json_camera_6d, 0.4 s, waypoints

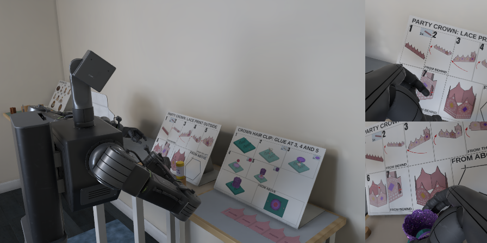R -116 207 1508, -41 38 83, 85 -15 50, 46, tips 13 10 105, 18 69 105, 3 68 105, -11 65 102, -23 64 92. L -200 95 1583, 74 64 -18, -42 24 -87, 21, tips 12 -16 105, 13 -62 106, 5 -36 62, -8 -34 55, -18 -33 50. Base. Camera 662, -2 -97 -26
{"right": {"position": [-0.116, 0.207, 1.508], "rotation": [-0.312, -0.913, 0.264, 0.855, -0.149, 0.497], "gripper": 0.046, "thumb": [0.013, 0.010, 0.105], "index": [0.018, 0.069, 0.105], "middle": [0.003, 0.068, 0.105], "ring": [-0.011, 0.065, 0.102], "little": [-0.023, 0.064, 0.092]}, "left": {"position": [-0.200, 0.095, 1.583], "rotation": [0.518, -0.726, -0.453, -0.421, 0.244, -0.873], "gripper": 0.021, "thumb": [0.012, -0.016, 0.105], "index": [0.013, -0.062, 0.106], "middle": [0.005, -0.036, 0.062], "ring": [-0.008, -0.034, 0.055], "little": [-0.018, -0.033, 0.050]}, "base": [0.000, 0.000, 0.000]}

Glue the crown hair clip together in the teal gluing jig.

{"right": {"position": [-0.115, 0.224, 1.513], "rotation": [-0.344, -0.894, 0.288, 0.854, -0.170, 0.492], "gripper": 0.044, "thumb": [0.013, 0.012, 0.104], "index": [0.018, 0.068, 0.106], "middle": [0.003, 0.067, 0.105], "ring": [-0.011, 0.065, 0.102], "little": [-0.023, 0.064, 0.092]}, "left": {"position": [-0.200, 0.095, 1.583], "rotation": [0.518, -0.725, -0.453, -0.421, 0.245, -0.873], "gripper": 0.020, "thumb": [0.012, -0.016, 0.105], "index": [0.013, -0.062, 0.106], "middle": [0.005, -0.036, 0.061], "ring": [-0.008, -0.034, 0.055], "little": [-0.018, -0.033, 0.049]}, "base": [0.000, 0.000, 0.000]}
